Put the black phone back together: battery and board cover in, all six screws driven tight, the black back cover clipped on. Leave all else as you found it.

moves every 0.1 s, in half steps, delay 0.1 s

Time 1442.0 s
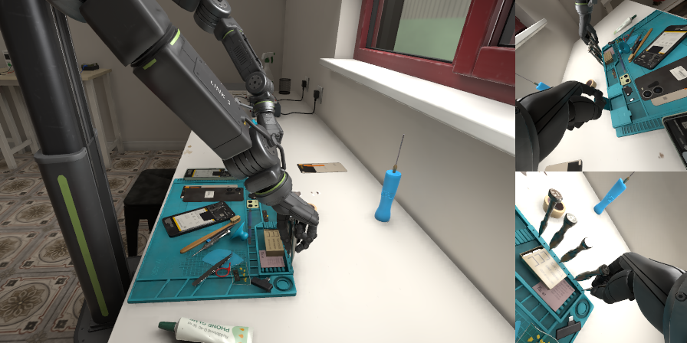C527 R517588355494598483597510522001t515532604i520543606m506548605r492535551l482534546e455484339 L505583447495600499462499592000t528435579i524411604m505467554r492468549l482469546e462491511

hold
hold
hold
R498504502
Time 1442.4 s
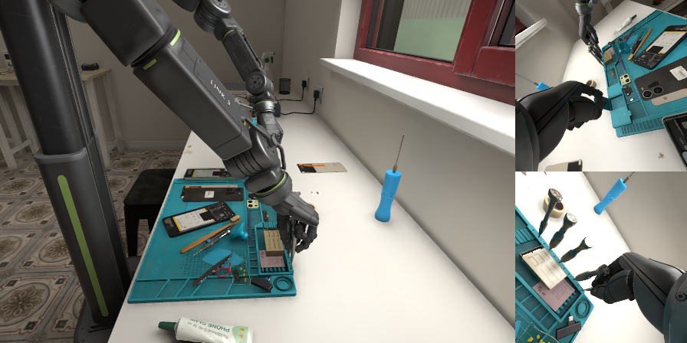C527 R517589355494598483597510522001t515532604i520543606m506548605r492535551l482534546e455484339 L505583447495600499462499592000t528435579i524411604m505467554r492468549l482469546e462491511

R498510502
R498512502
hold
hold
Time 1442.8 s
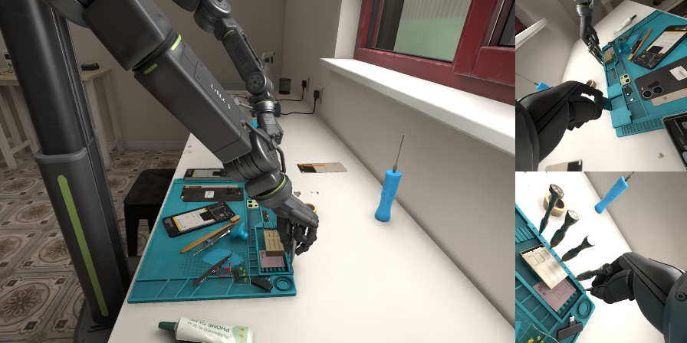C527 R517590355494598483597510522001t515532604i520543606m506548605r492535551l482534546e455485340 L505583447495600499462499592000t528435579i524411604m505467554r492468549l482469546e462491511

R496498501
hold
hold
hold
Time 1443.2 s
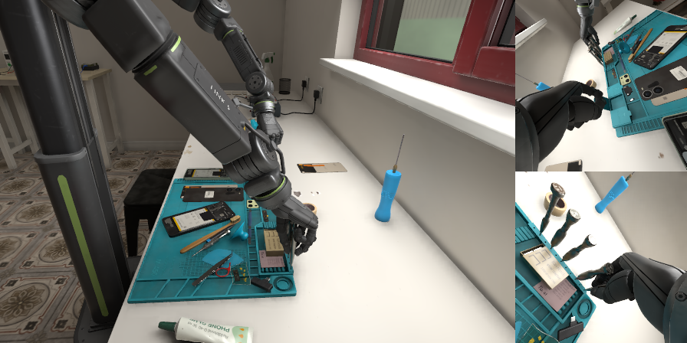C527 R517590355494598483597510522001t515532604i520543606m506548605r492535551l482534546e454486340 L505583447495600499462499592000t528435579i524411604m505467554r492468549l482469546e462491511

hold
hold
Rt500504499m499498500
Rt500501500m500499500
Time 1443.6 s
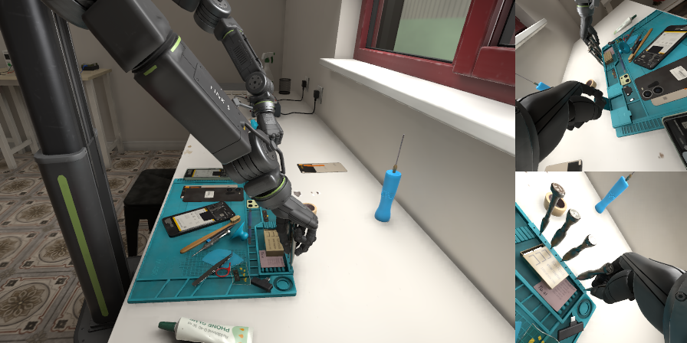C527 R517590355494598483597510522001t515532604i520543606m506548605r492535551l482534546e454486340 L505583447495600499462499592000t528435579i524411604m505467554r492468549l482469546e462491511

Rt500499500i500501500m500501500
Rt500499500i500502500
Rt500498500i500503500m500502500
Rt500497500i500503500m500503500
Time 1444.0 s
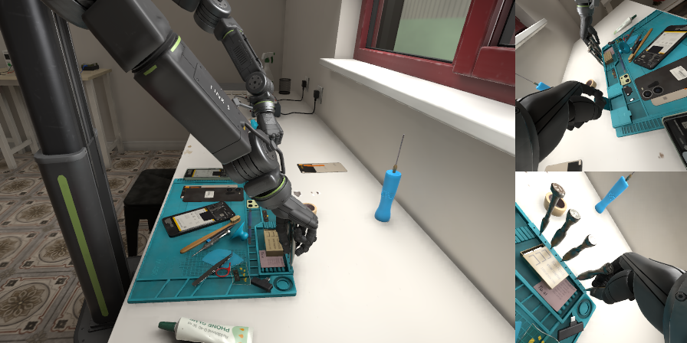C527 R517590355494598483597510522004t515530605i520545606m506550606r492535551l482534546e454485340 L505583447495600499462499592000t528435579i524411604m505467554r492468549l482469546e462491511

Rt500494500i500507500m500506500r500500501l500500501
Rt499490500i500513500m500510500r500499502
Rt498492500m500507500r500499503l500500501
Rl500500501
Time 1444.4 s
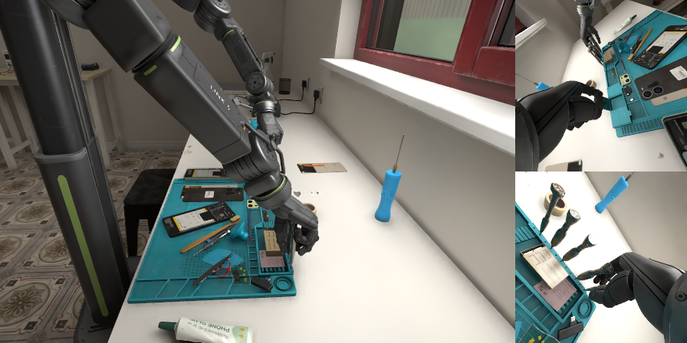C527 R517590355494598483597510522022t514522605i520556606m506558606r492534553l482534547e454485340 L505583447495600499462499592000t528435579i524411604m505467554r492468549l482469546e462491511

Rl500500501
Rr500500502l500500501
Rl501500501
Rl501500501
Rl501499502
Rl500500501
Rl500500501
hold
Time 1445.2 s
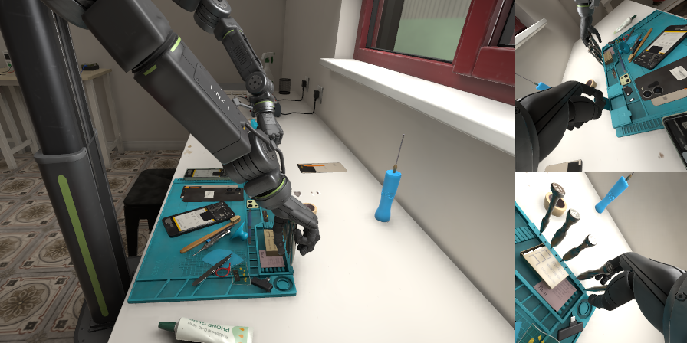C527 R517590355494598483597510522026t513520605i520559606m506559606r492534556l482533550e454485340 L505583447495600499462499592000t528435579i524411604m505467554r492468549l482469546e462491511

hold
R498484502
R498468502
R498446502
R498428502
R498416502
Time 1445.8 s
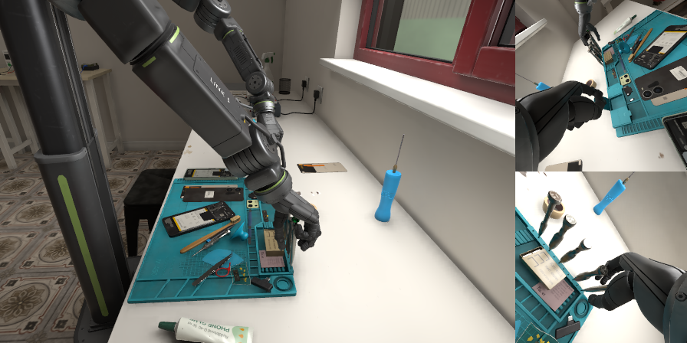C527 R517585355494598483597509522026t513520605i520559606m506559606r492534556l482533550e454480337 L506583447495600499462499592000t528435579i524411604m505467554r492468549l482469546e462491511

R496410501
R496410501
R493414505500498502500
R485434518499482508500
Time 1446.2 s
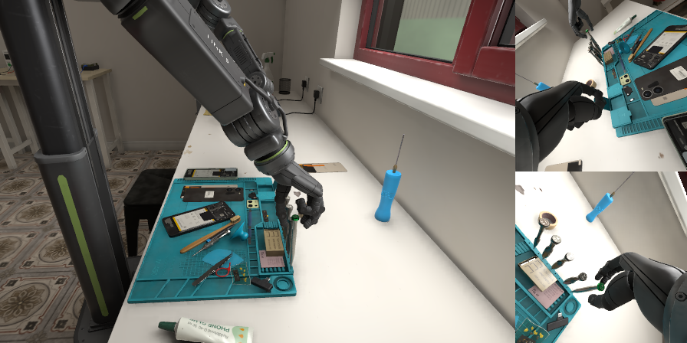C527 R517571355495598483597509522026t513520605i520559606m506559606r492534556l482533550e454468332 L505583447495600499462499592000t528435579i524411604m505467554r492468549l482469546e462491511

R473456532500464514500
R462478547499448520500
R455488556499438522500
R452494561498432524500
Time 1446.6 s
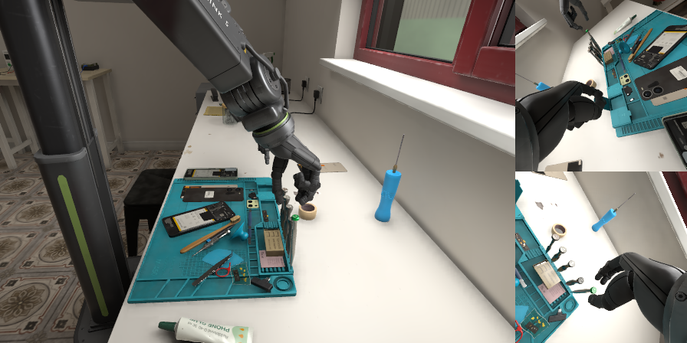C527 R513564359490598480590517540026t513520605i520559606m506559606r492534556l482533550e454462331 L505583447495600499462499592000t528435579i524411604m505467554r492468549l482469546e462491511

R450496563498430524500
R449498565500430526500
R449498565500430526500
R449498565500430526500
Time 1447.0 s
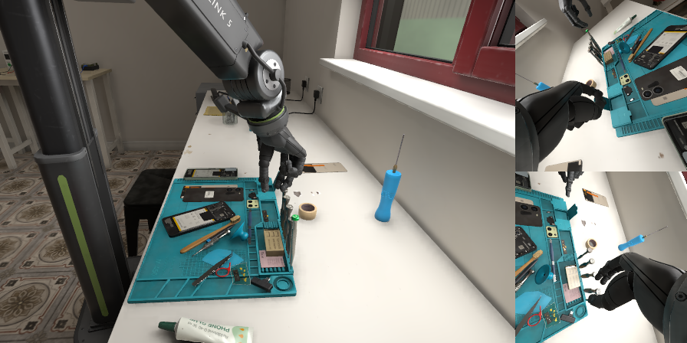C527 R506564369486596475566528570026t513520605i520559606m506559606r492534556l482533550e456463331 L505583447495600499462499592000t528435579i524411604m505467554r492468549l482469546e462491511

R452496563498432524500
R454496560499436522500
R459496552499444520500
R467498541499456516500
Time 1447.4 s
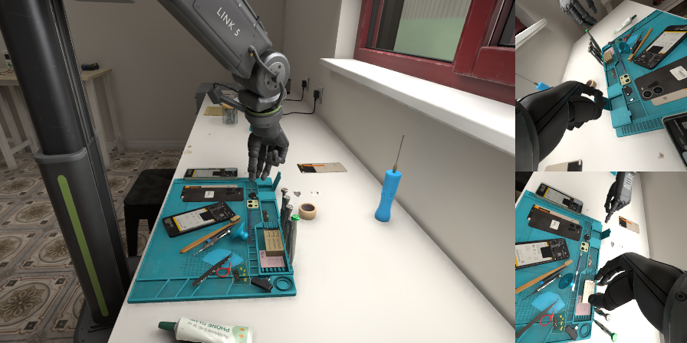C527 R499564378484593468532535588026t513520605i520559606m506559606r492534556l482533550e459467334 L505583447495600499462499592000t528435579i524411604m505467554r492468549l482469546e462491511

R475498528500468512500
R483498518499480508500
R491498509
hold
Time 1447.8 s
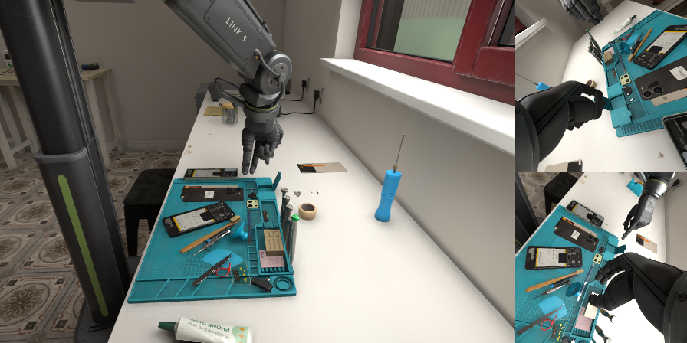C527 R495563383484592465513537592026t513520605i520559606m506559606r492534556l482533550e460469335 L506583447495600499462499592000t528435579i524411604m505467554r492468549l482469546e462491511

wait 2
Rt499499500i500501500m500499499
Rt499493501i499509501m499493495
Rt500482501i497520501m499481481
Rt500474499i494526499m499481469
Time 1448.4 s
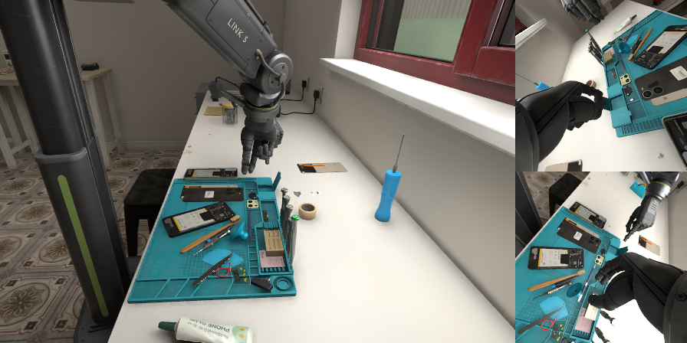C527 R495563383483592465512537592030t512517605i519564606m505555602r492534556l482533550e460469335 L505583447495600499462499592000t528435579i524411604m505467554r492468549l482469546e462491511

Rt501476498i495521497m499486465
Rt500485497i497512497m500496478
Ri498504498m501500490
Rm501500495
